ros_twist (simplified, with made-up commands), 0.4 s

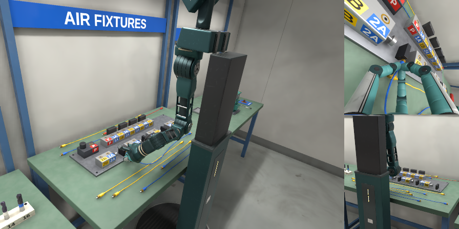R 244 194 48, 77 -30 -56, -6 -91 41, 2, tips 0 -10 152, 5 3 150, -9 5 152. Base. Camera -421 887 730, 48 -78 -41, -82 -57 12

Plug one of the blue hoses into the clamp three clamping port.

twist: {linear: {x: 0.000, y: 0.000, z: 0.037}, angular: {x: 0.00, y: 0.00, z: 0.00}}
gripper: {position: 0.000}
thumb: {thumb_x: 0.000, thumb_y: -0.003, thumb_z: 0.001}
index: {index_x: 0.000, index_y: 0.000, index_z: 0.000}
middle: {middle_x: 0.000, middle_y: 0.000, middle_z: 0.000}
cmd_vel: {linear: {x: 0.000, y: 0.000}, angular: {z: 0.000}}
